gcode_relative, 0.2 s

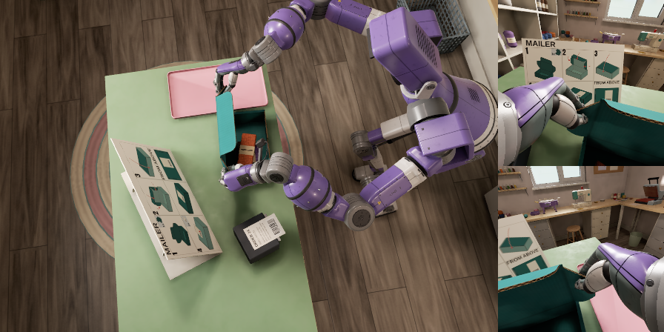R 700 -133 985, 33 51 -79, 82 -58 -3, 0, tips 14 41 124, 19 54 125, 4 53 125, -13 53 122. L 721 138 983, 25 -55 -79, -90 -44 3, 0, tips 15 -39 124, 21 -51 126, 5 -52 124, -13 -52 122. Base. Camera 706 690 2435, -4 -36 -93, -99 15 -2

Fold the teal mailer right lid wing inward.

T1 G91 G1 X-4.0 Y4.6 Z0.2 A1.5 B0.8 C-8.2 S0.1
T2 G91 G1 X-4.4 Y-3.9 Z-0.2 A-1.1 B1.2 C8.1 S0.0
